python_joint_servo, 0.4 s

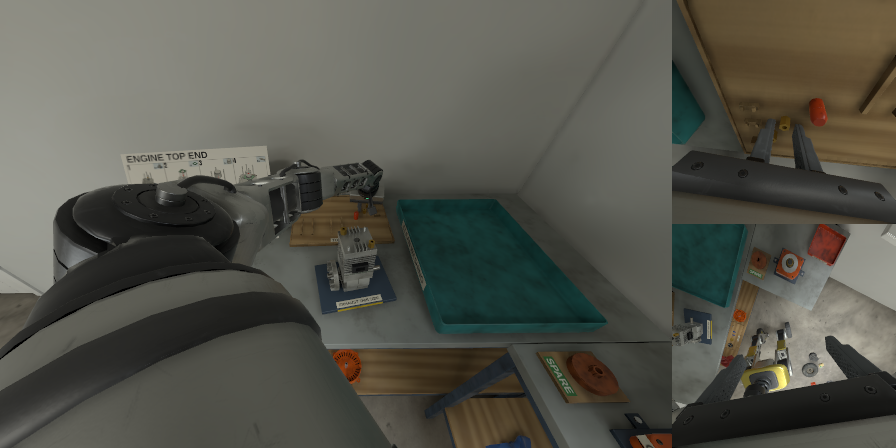R joints 159 38 -121 92 -40 107 -134, 346 -208 541, 0 0 -100, 0 -100 0, 110. L joints 58 41 -62 33 56 -56 -138, 578 534 33, 27 28 -92, -72 70 0, 25. Torso joints 475. Base. Head 53 42. Camera 90 67 554, 45 59 -67, 80 -60 0
right.servo_j([2.774, 0.671, -2.119, 1.599, -0.690, 1.861, -2.344])
right.gripper.move(0.110)
left.servo_j([1.019, 0.714, -1.086, 0.578, 0.982, -0.972, -2.416])
left.gripper.move(0.025)
torso.move(0.475)
base.move(0.000, 0.000, 0.000)
head.move(0.924, 0.734)

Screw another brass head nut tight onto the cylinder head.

left.servo_j([1.016, 0.717, -1.085, 0.583, 0.982, -0.969, -2.414])
left.gripper.move(0.007)
